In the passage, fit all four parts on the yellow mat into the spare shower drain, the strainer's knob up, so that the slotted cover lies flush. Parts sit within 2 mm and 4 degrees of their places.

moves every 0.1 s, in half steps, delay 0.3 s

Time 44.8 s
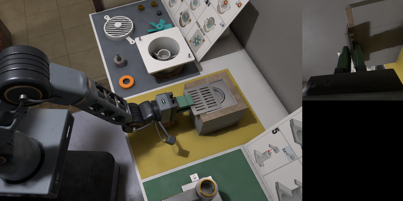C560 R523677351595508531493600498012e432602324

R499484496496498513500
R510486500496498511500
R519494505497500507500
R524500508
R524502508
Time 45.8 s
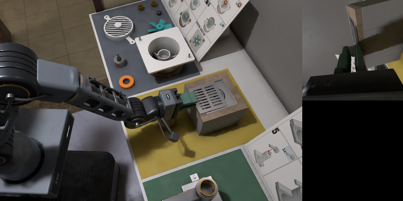C560 R527674352593518532483598495012e428599323

R515502506
R511502504
R509502505
R507504503
hold
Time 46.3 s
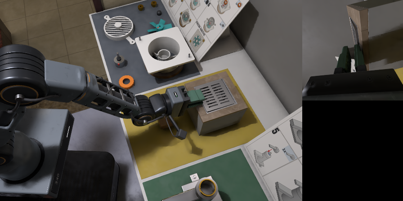C560 R532674353593517532483598495012e431601324

hold
R493498497
R481492493498500502500
R472480489497500507500
R467468487496500513540
R461454486493500519540
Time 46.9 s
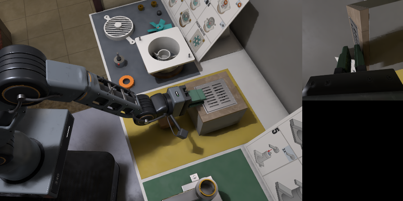C560 R531674353593518532483598495012e429600324

R455442485492500524540
R455440483492500524540
R459448487493500521540
R472462491494500515540
R483476493497500509540
